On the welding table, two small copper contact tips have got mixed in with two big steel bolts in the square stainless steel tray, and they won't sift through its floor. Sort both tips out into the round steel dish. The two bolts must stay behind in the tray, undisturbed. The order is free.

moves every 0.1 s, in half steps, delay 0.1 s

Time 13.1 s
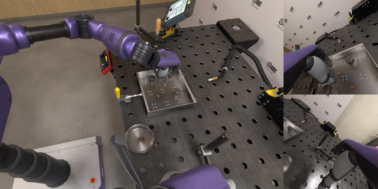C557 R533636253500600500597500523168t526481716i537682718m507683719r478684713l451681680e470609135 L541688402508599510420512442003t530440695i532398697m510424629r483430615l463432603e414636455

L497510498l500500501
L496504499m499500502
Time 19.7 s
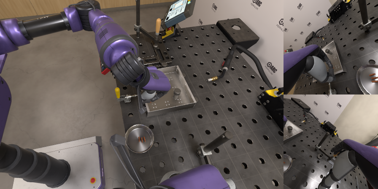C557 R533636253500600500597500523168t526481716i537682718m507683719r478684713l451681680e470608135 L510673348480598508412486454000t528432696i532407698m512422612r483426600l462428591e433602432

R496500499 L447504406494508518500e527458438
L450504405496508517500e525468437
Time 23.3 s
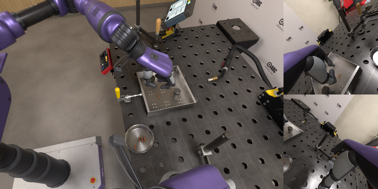C557 R532636253500600500597500523168t526481716i537682718m507683719r478684713l451681680e470609135 L527678378512599500403512520005t529440695i531395698m510424630r483430615l463432605e398607474

L511564520t500498500i500502499m500500499r500500499l500500499
L501550506t500498500i500503500m499500500r500500501l501500500
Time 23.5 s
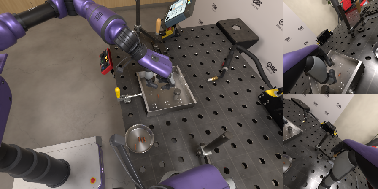C557 R532636253500600500597500523168t526481716i537682718m507683719r478684713l451681680e470609135 L529685381514599499403514521002t529439695i531396698m510424630r483430615l463432604e396612475

L497530500i500501499m500500499r500500499l500500499
L496514499i500501500m500500501r500500501l501500500
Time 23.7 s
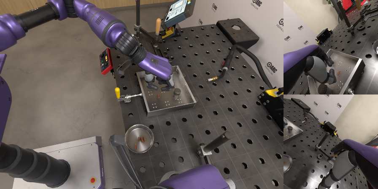C557 R532636253500600500597500523168t526481716i537682718m507683719r478684713l451681680e470608135 L529689381515599499403515520001t529438695i532397698m510424629r483430615l463432604e396614475

L498502499i501501499m500500499r500500499l500500499
Lt500501500i500499500m499500501r500500501l501500500
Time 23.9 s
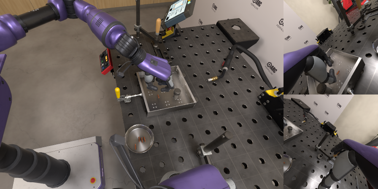C557 R532636253500600500597500523168t526481716i537682718m507683719r478684713l451681680e470609135 L529689381516599499403516520001t529438695i532397698m510424629r483430615l463432604e395615476

Lt500499499i500501499m499500499r500500499l500500499
Lt500497499i500503499m500500494r500500495l501499495
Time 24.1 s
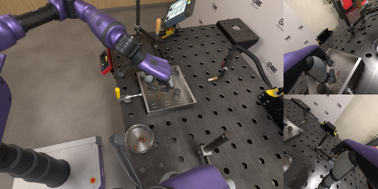C557 R532636253500600500597500523168t526481716i537682718m507683719r478684713l451681680e470609135 L529689381516599499403516520001t529438695i532397697m510424629r483430615l463432604e395615475

Lm500501494
Lm500500494r500500495l501499496
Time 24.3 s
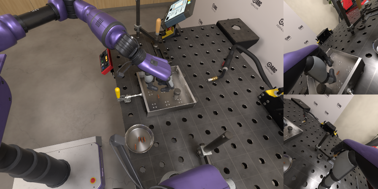C557 R532636253500600500597500523168t526481716i537682718m507683719r478684713l451681680e470609135 L529689381516599499403515520000t530436694i532400696m510424624r483430611l463431600e396615475

L497508498i501500500m500500498
L497528498t500502501i500497501m500500502r500500502l501501502
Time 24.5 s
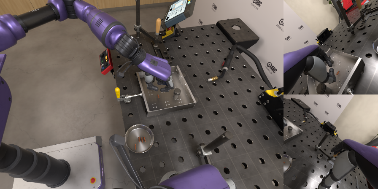C557 R532636253500600500597500523168t526481716i537682718m507683719r478684713l451681680e470608135 L529690381516599499403516520000t530435694i533400696m510424622r483430609l463430599e396615475

L494546498t500504501i500495501m500500504r500500504l500500503e514524488
L494554498497500500500t500505501i500495501m500500504l500501503
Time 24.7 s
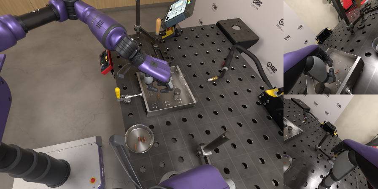C557 R532636253500600500597500523168t526481716i537682718m507683719r478684713l451681680e470609135 L529695380515599499403515520000t529437695i533398697m510424625r483430611l463431601e396617475

L496550499i500497501m500500504r500500504l500500503
L497540500m500499504
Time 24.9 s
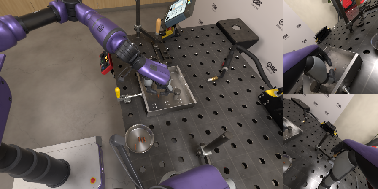C557 R532636253500600500597500523168t526481716i537682718m507683719r478684713l451681680e470609135 L528701380515599498403515520004t529440695i533395698m510424627r483430613l463431602e396620475

L497530498l501500502
L497518498i499500500
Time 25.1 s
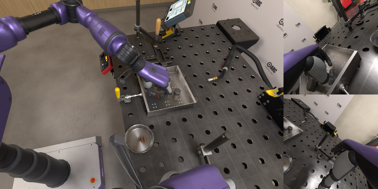C557 R532636253500600500597500523168t526481716i537682718m507683719r478684713l451681680e470609135 L528704380515599498403515520005t529440696i533395698m510424629r483430615l463431604e395622475

L496508499m501500501
L497502500
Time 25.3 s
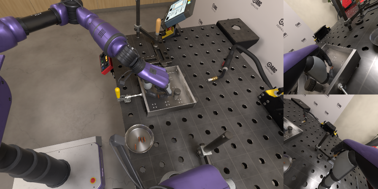C557 R532636253500600500597500523168t526481716i537682718m507683719r478684713l451681680e470608135 L528705380515599498403515520004t530440695i532395698m510423630r483430615l463432604e395623475

Li499500500
hold
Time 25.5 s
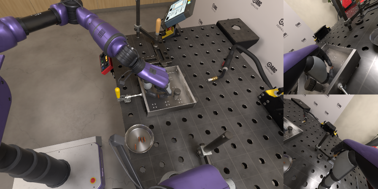C557 R532636253500600500597500523168t526481716i537682718m507683719r478684713l451681680e470609135 L528705380515599498403515520004t530440695i532395698m511424630r483430615l463432604e395623475

Li499500500
Lt500496501i500504500
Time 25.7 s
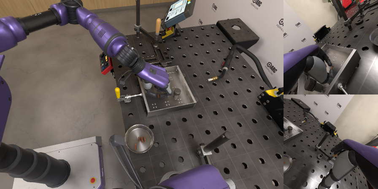C557 R532636253500600500597500523168t526481716i537682718m507683719r478684713l451681680e470609135 L528705380515599498403515520004t530440695i531395698m511424630r483430615l463432604e395623475

hold
Li500505500
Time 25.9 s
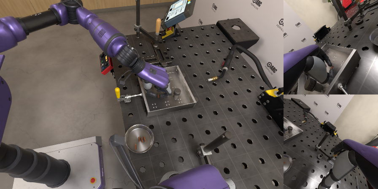C557 R532636253500600500597500523168t526481716i537682718m507683719r478684713l451681680e470609135 L528705380515599498403515520000t530437695i531397698m511424630r483430615l463432604e395623475

Lt500498500i500505500
Lt500498500i500505500
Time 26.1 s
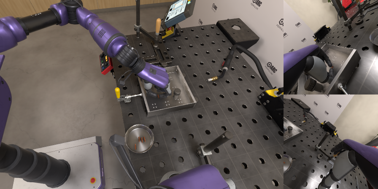C557 R532636253500600500597500523168t526481716i537682718m507683719r478684713l451681680e470609135 L528705380515599498403515520000t530436695i531399698m511424630r483430615l463432604e395623475

Li500505500
Lt500498501i501505500
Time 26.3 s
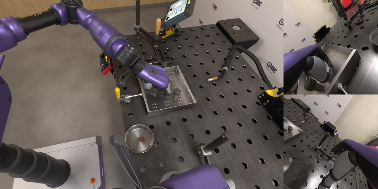C557 R532636253500600500597500523168t526481716i537682718m507683719r478684713l451681680e470609135 L528705380515599498403515520000t530434695i531402699m511424630r483430615l463432604e395623475

Lt500497501i501505500
Li500505499
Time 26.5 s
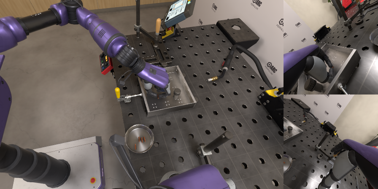C557 R532636253500600500597500523168t526481716i537682718m507683719r478684713l451681680e470609135 L528705380515599498403515520000t530433696i532405699m511424630r483430615l463432604e395623475

Lt500496500
Lt499500500i500501500
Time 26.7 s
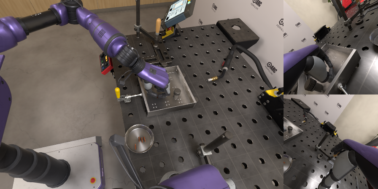C557 R532636253500600500597500523168t526481716i537682718m507683719r478684713l451681680e470609135 L528705380515599498403515520000t530432696i532406699m511424630r483430615l463432604e395623475

L497502500t500499499i501503499m500500499r500499499l500500499
Lt500497498i501505497m500501494r500500495l500500496
